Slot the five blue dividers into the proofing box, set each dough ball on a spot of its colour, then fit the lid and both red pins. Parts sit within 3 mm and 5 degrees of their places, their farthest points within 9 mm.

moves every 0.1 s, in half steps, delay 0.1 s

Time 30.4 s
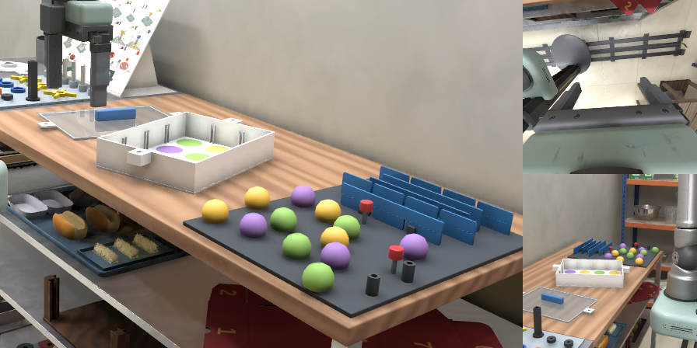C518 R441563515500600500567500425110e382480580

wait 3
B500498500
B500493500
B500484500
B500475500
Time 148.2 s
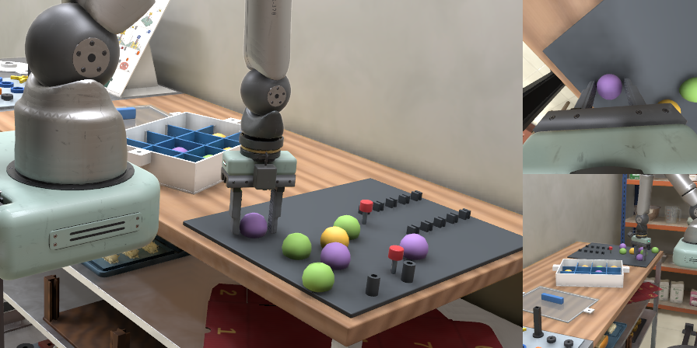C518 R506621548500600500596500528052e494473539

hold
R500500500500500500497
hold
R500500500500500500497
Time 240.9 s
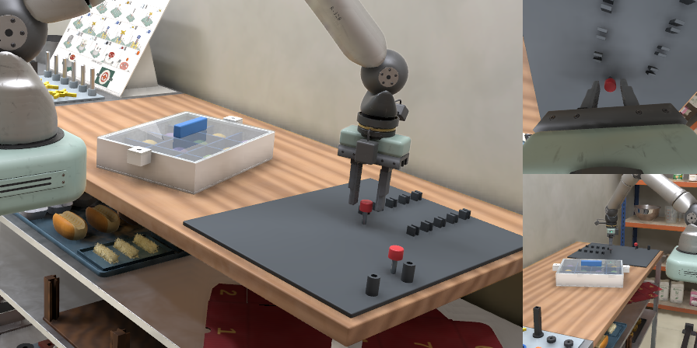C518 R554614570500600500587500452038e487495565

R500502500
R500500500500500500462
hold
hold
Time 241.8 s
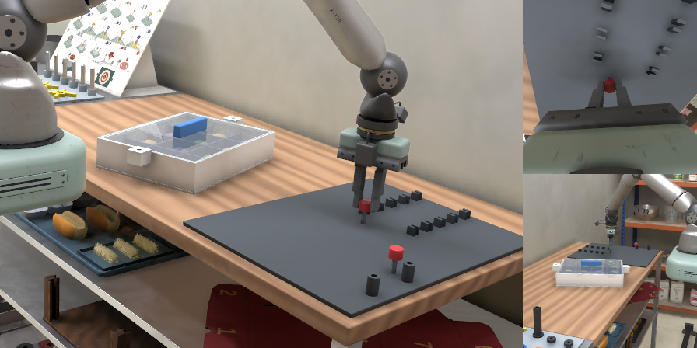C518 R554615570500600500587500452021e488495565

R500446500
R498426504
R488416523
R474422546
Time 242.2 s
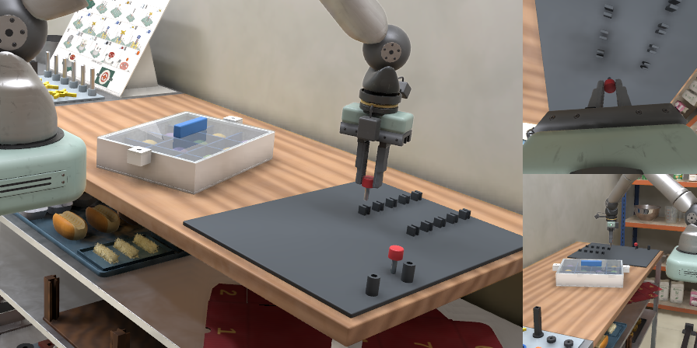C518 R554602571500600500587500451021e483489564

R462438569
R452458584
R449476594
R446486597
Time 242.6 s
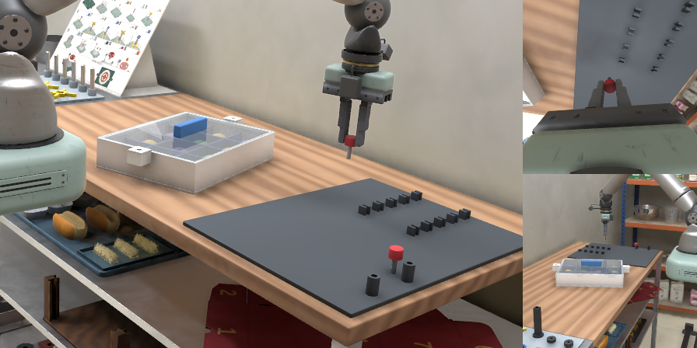C518 R545590587500600500587500452021e473480569

R445492596e463492548
R446496597
R446500597
R445502596
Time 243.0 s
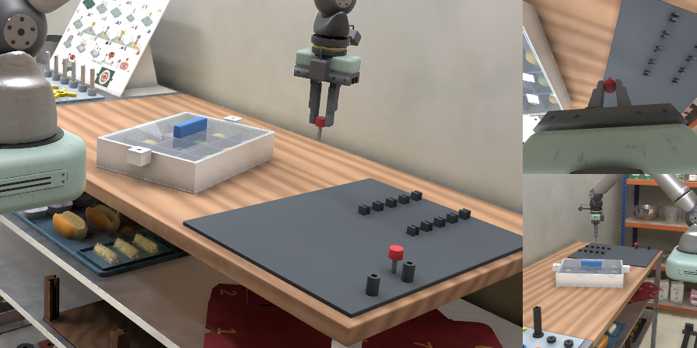C518 R533588608500600500587500452021e465478579

R445500596
R446500597
R448500596
R446500597
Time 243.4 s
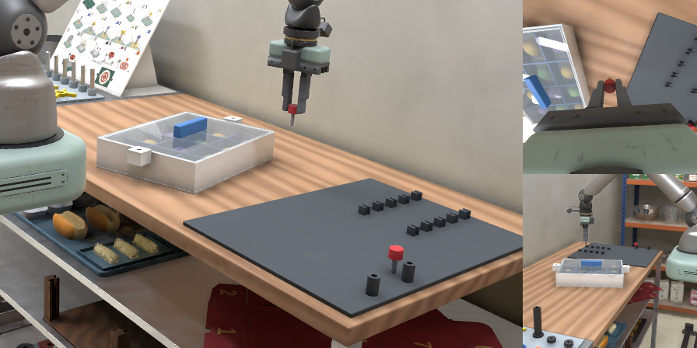C518 R521588629500600500587500451021e458479588

R446500597
R445500596
R445500596
R446502597
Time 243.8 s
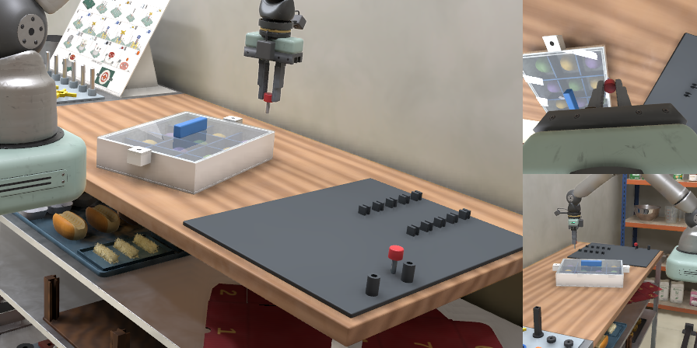C518 R509588650500600500587500452021e452483597

R446504597e470536548
R447506595
R452508584
R462510569
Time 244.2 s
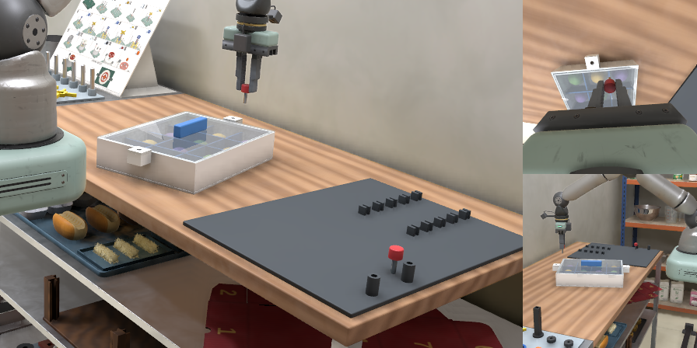C518 R497589671500600500588500452021e446490607

R476514545
R487518522
R497518507
R499514503
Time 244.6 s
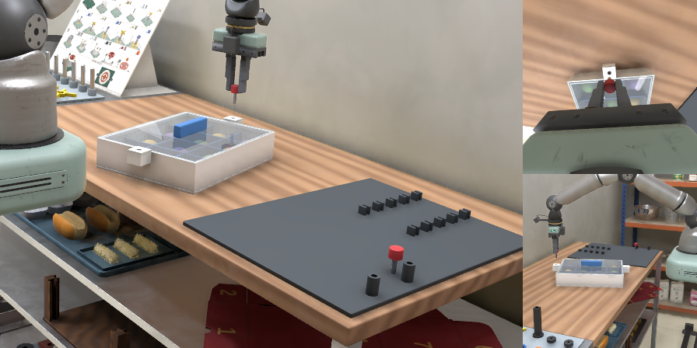C518 R493592680500600500588500452021e444497612

R500510500
hold
R502502499
R502502499
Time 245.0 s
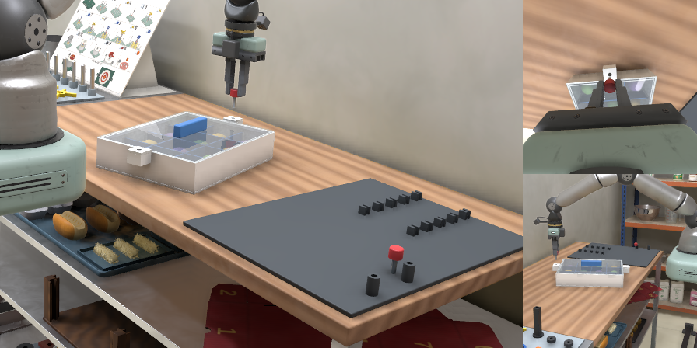C518 R492594680500600500588500452021e445498613

R500502500
hold
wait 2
R500508500
R500518500
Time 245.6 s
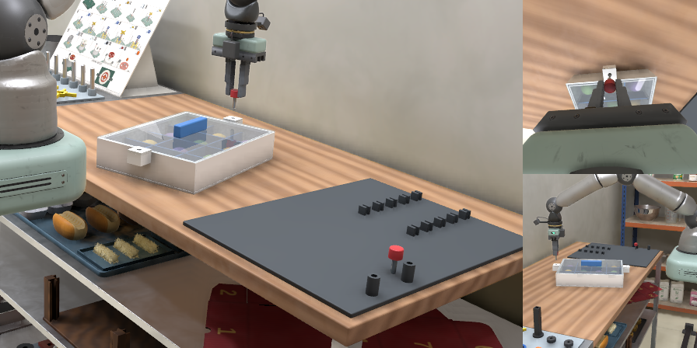C518 R493595680500600500588500452021e445498613

R499524498
R499522498
R500516500
R501512502
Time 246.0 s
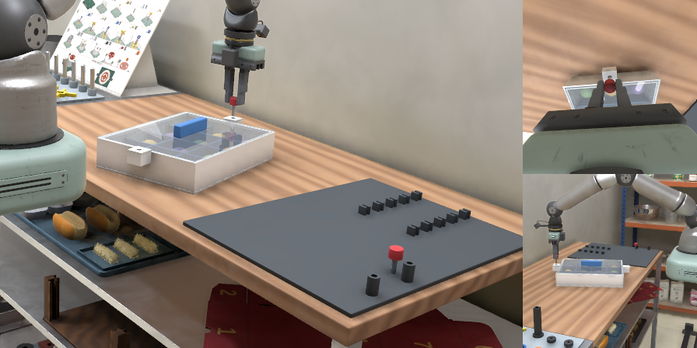C518 R492599680500600500587500452021e445500614

R500510500
R502508499
R502506499
R500508500
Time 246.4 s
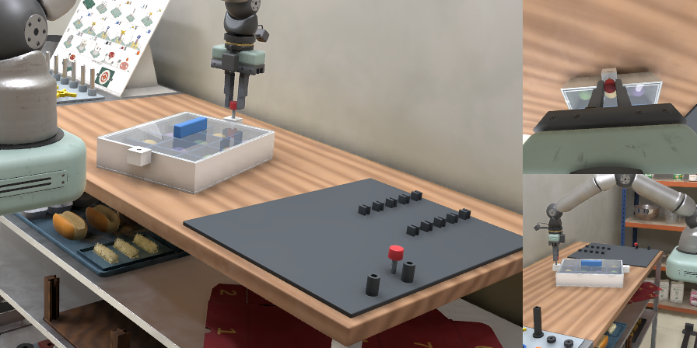C518 R493601680500600500587500452021e446501614

hold
hold
hold
R500508500
R500516500
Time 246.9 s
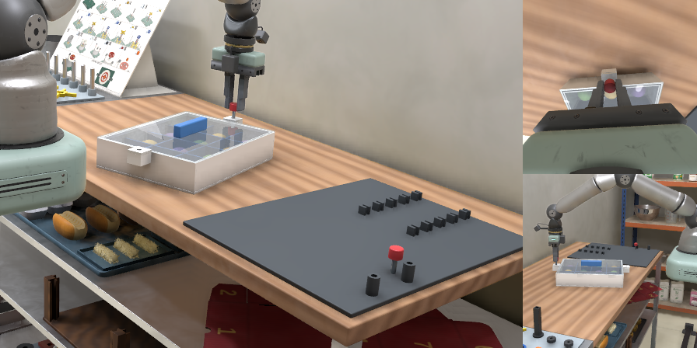C518 R493602680500600500587500452021e446502614

R500520500
R500520500
R500520500
R500518500
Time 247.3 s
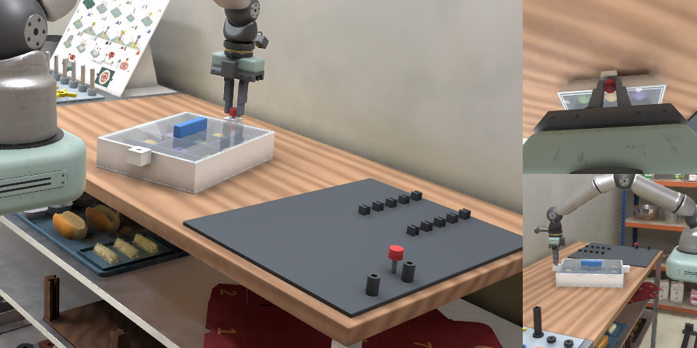C518 R493606680500600500587500452021e446503615

R500514500
R500510500
R500510500
hold
hold
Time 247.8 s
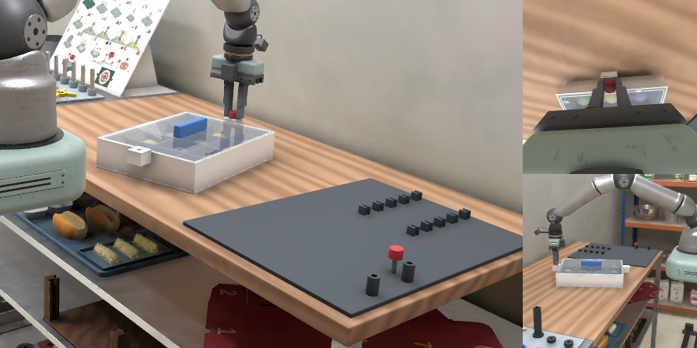C518 R493607680500600500587500452021e447504616

R500506500
R500502500500500500514
hold
R500500500
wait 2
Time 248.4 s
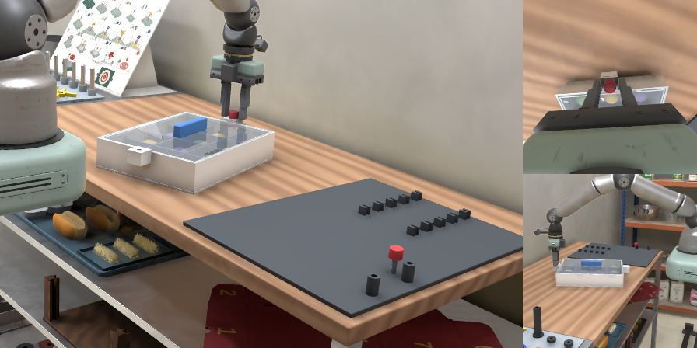C518 R493607680500600500587500452035e447504616

hold
R500488500
R500474500
R501462497
R504458491
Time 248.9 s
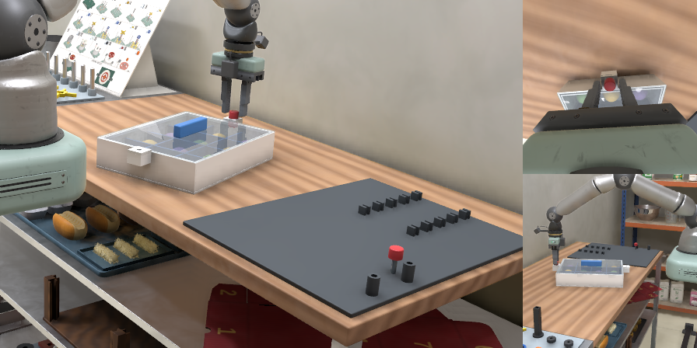C518 R493604680500600500587500452035e446502615

R514462468500496500500
R525470441500490500500
R535480418500486500500
R540488406498486501504
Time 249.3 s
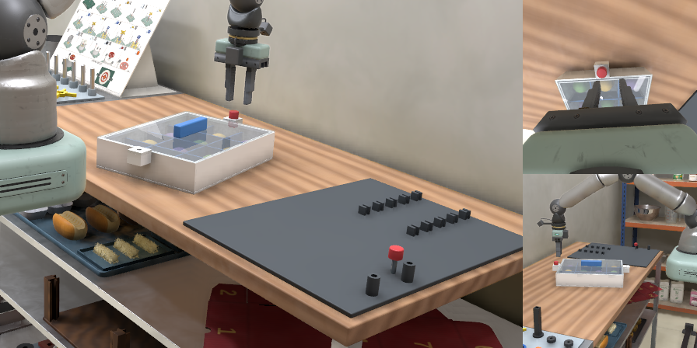C518 R496596673500600500589500455035e447494610

R541494401498484501500e519458454
R541496401500484500500e519460454
R541498401500484500500e522464452
R543498400500484500500e527470451
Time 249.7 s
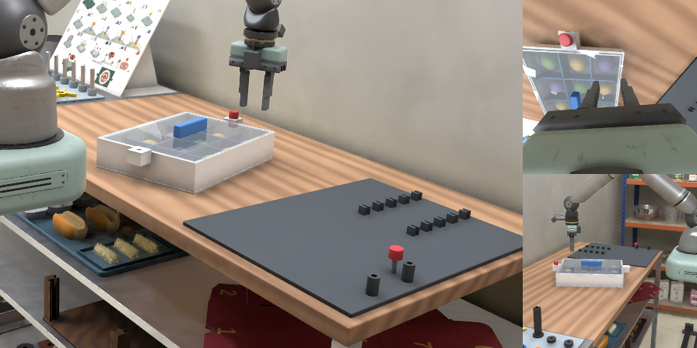C518 R504594652500600500594500466039e451484599

R543500400500486500500
R542500398498486501500
R542500398498484501500
R541500401500484500500
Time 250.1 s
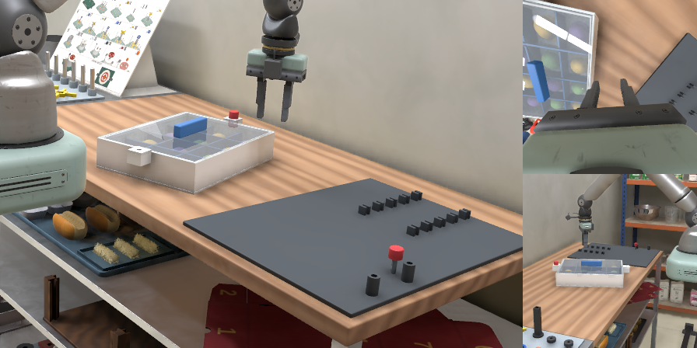C518 R514594629500600500597500477039e457478588

R541500401500484500500
R543500400500484500500
R541500401500484500500
R541500401500484500500
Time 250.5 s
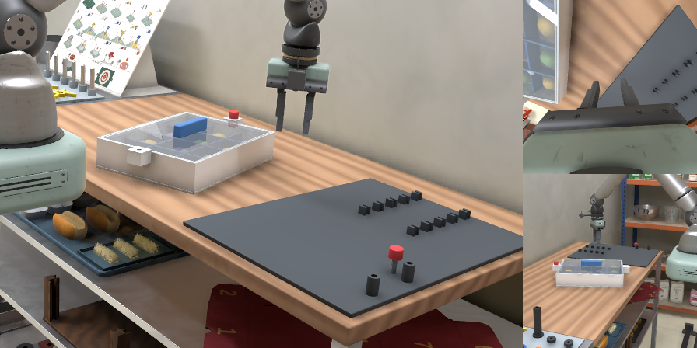C518 R523594607500600500599500489039e463475576

R543500400500484500500
R543500400500486500500
R541500401499486498500e523502456
R541500401499484498500e523504456
